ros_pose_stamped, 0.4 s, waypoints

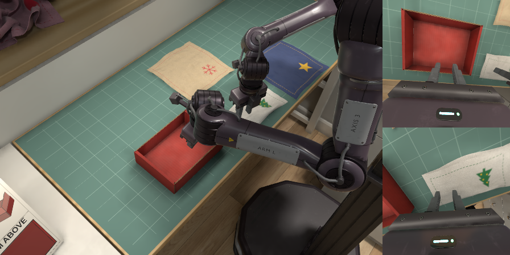R 350 65 53, 4 -3 -100, -30 -95 2, 30. L 365 295 117, 21 -8 -97, 5 -99 9, 30. Base. Camera -25 783 979, 39 -47 -79, -74 -67 3
right_pose: {position: {x: 0.3501, y: 0.0653, z: 0.0531}, orientation: {x: 0.988, y: -0.153, z: 0.022, w: 0.014}}
right_gripper: {position: 0.0301}
left_pose: {position: {x: 0.3649, y: 0.2955, z: 0.1174}, orientation: {x: 0.993, y: 0.030, z: 0.106, w: 0.044}}
left_gripper: {position: 0.0300}
base: {forward: 0.0000, left: 0.0000, turn_left: 0.000}

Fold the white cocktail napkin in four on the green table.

right_pose: {position: {x: 0.3513, y: 0.0865, z: 0.0481}, orientation: {x: 0.997, y: -0.068, z: 0.031, w: 0.018}}
left_pose: {position: {x: 0.3651, y: 0.2983, z: 0.1174}, orientation: {x: 0.993, y: -0.002, z: 0.106, w: 0.042}}
base: {forward: 0.0002, left: 0.0007, turn_left: 0.000}
